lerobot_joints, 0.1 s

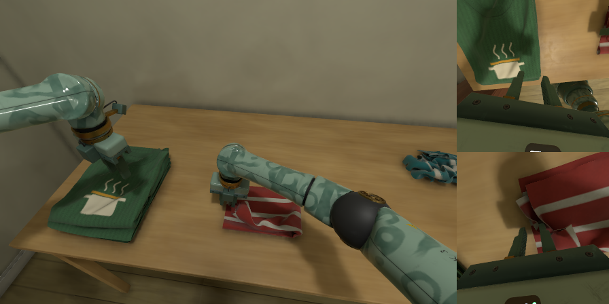R joints 64 -5 -81 56 88 -93 89, 479 62 826, 0 7 -100, -1 -100 -7, 26. L joints 93 68 -92 113 120 -104 59, 421 335 1012, 0 0 -100, -33 -94 0, 36. Torso joints 369. Base. Head 8 45. Camera 136 12 1408, 70 10 -71, 14 -99 0
{"right_j1.pos": 64.0, "right_j2.pos": -4.7, "right_j3.pos": -81.2, "right_j4.pos": 56.3, "right_j5.pos": 87.6, "right_j6.pos": -93.5, "right_j7.pos": 89.0, "right_grip.pos": 24, "left_j1.pos": 93.1, "left_j2.pos": 67.8, "left_j3.pos": -92.4, "left_j4.pos": 113.5, "left_j5.pos": 119.9, "left_j6.pos": -104.2, "left_j7.pos": 58.9, "left_grip.pos": 33, "t1.pos": 368.9, "forward.pos": 0.0, "left.pos": 0.0, "turn_left.pos": 0.0, "pan.pos": 8.0, "tilt.pos": 45.1}

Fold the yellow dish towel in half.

{"right_j1.pos": 66.1, "right_j2.pos": -4.5, "right_j3.pos": -80.6, "right_j4.pos": 57.6, "right_j5.pos": 90.0, "right_j6.pos": -97.2, "right_j7.pos": 91.2, "right_grip.pos": 21, "left_j1.pos": 93.1, "left_j2.pos": 67.8, "left_j3.pos": -92.4, "left_j4.pos": 113.5, "left_j5.pos": 119.9, "left_j6.pos": -104.1, "left_j7.pos": 58.9, "left_grip.pos": 33, "t1.pos": 368.9, "forward.pos": 0.0, "left.pos": 0.0, "turn_left.pos": 0.0, "pan.pos": 8.0, "tilt.pos": 45.1}
